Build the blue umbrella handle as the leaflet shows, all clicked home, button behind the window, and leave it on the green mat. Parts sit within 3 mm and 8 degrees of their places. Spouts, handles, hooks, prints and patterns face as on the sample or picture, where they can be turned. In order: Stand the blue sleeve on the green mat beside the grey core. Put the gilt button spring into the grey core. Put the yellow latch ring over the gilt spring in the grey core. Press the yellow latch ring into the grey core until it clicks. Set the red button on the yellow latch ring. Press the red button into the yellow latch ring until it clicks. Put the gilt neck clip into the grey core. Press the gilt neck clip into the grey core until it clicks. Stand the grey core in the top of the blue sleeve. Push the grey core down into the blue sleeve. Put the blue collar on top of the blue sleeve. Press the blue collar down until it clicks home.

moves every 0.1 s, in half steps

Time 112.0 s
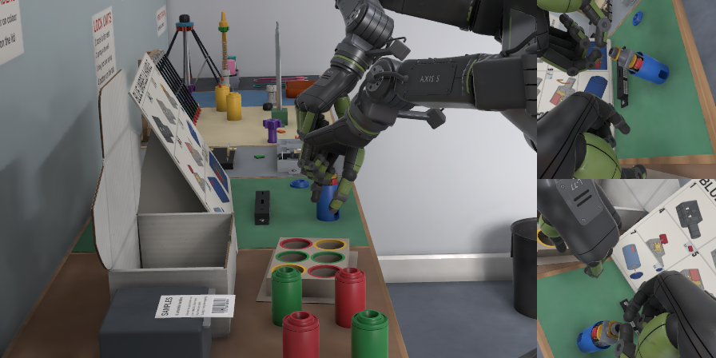C516 R521592611501600499415501447000t517538606i519556607m506543574r490540566l479539559e545531701 L520603579469594485542499409026t515482624i516425626m506457574r490459566l479461559e583543501

hold
hold
hold
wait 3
R502496505 L502496505
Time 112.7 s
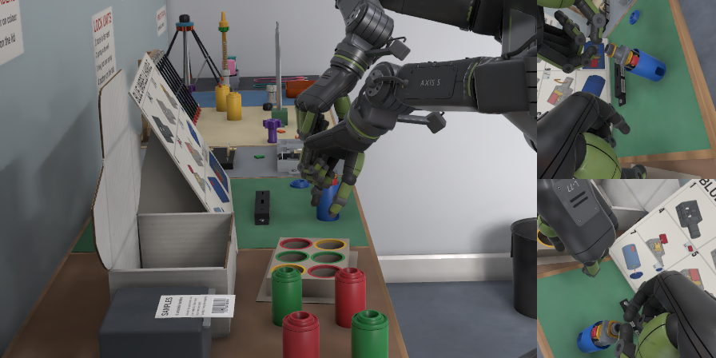C516 R521592611501600499415501447000t517538606i519556607m506543574r490540566l479539559e545531701 L520603579469594485541499409026t515482624i516425626m506457574r490459566l479461559e584543500

hold
R501498503
hold
hold
R502510501
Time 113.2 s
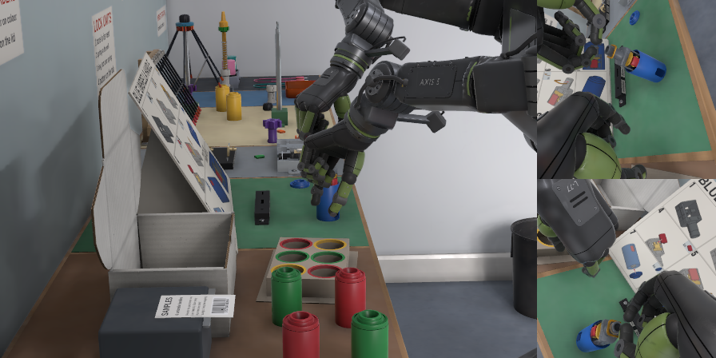C516 R521592611501600499415501447000t517538606i519556607m506543574r490540566l479539559e545530701 L520603579469594485541499409026t515482624i516425626m506457574r490459566l479461559e583543501

R503522499
R503528499
R502530501
R501534503503500499500t500499501
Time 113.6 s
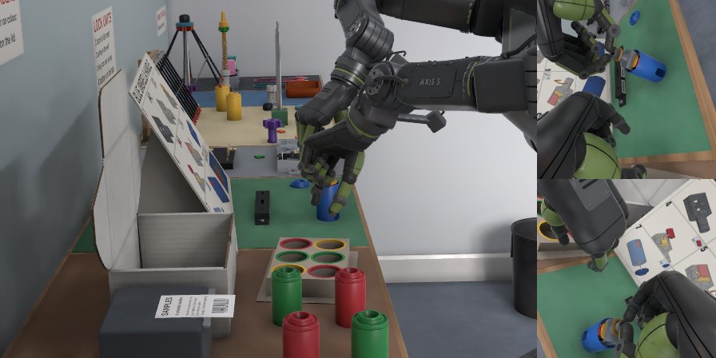C516 R521598611501600499415501447000t517539605i519556607m506543574r490540566l479539559e544534701 L520603579469594485541499409026t515482624i516425626m506457574r490459566l479461559e583543501

R501534503i499501501
R501534503500500500500
R501536503
R501534503i499501501 L501498503
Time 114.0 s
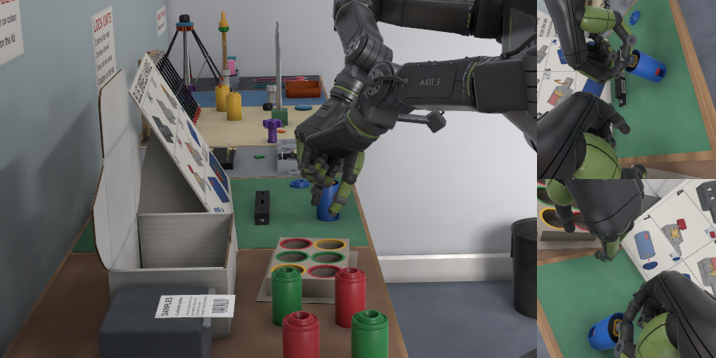C516 R521606611502600500415501447000t517538606i519556607m506543574r490540566l479539559e543538700 L520603579469594485541499409026t515482624i516425626m506457574r490459566l479461559e583543501

R503530503t500499502
R503528503i499501502
R503534503t500498502
R505542504t500497503
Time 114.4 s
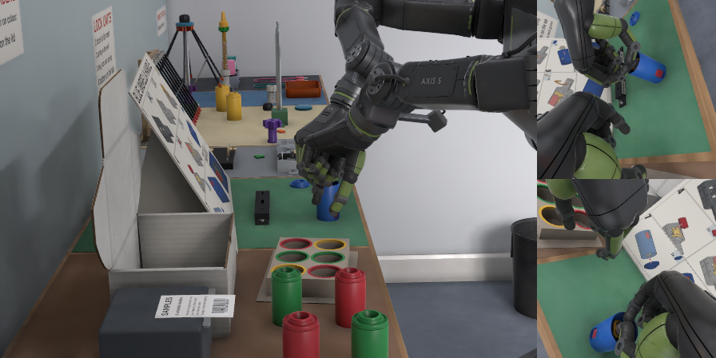C516 R521607610500600498415499447000t518540604i519554605m506543574r490540566l479539559e543541699 L521603579468594485541499409026t515482624i516425626m506457574r490459566l479461559e583543501

R506548507t500496504i499503504
R506540507t500495505i498504505
R497500501500500500500t500492506i498507506
Rt500491507i498508507
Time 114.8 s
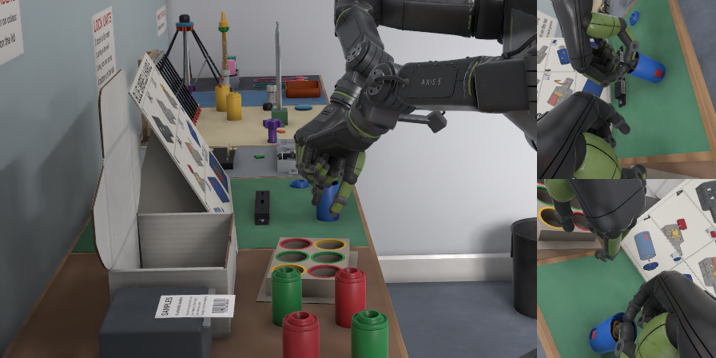C516 R520606610499600498415498447000t518538606i518557609m506543574r490540566l479539559e543541700 L521603579469594485541499409026t515482624i516425626m506457574r490459566l479461559e583543501

R497506501t500492505i498507505
Rt500493504i499506503
Ri499505502
hold
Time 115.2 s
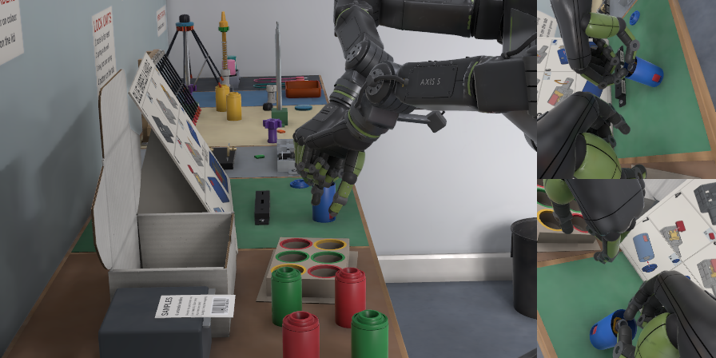C516 R520606610498600497415497447001t518536607i518560610m506543574r490540566l479539559e543540700 L521603579469594485541499409026t515482624i516425626m506457574r490459566l479461559e583543501

Rt500495503i499503501
Ri500502500
Rt500496502i500501500
hold
R503508503t500497500i500499499
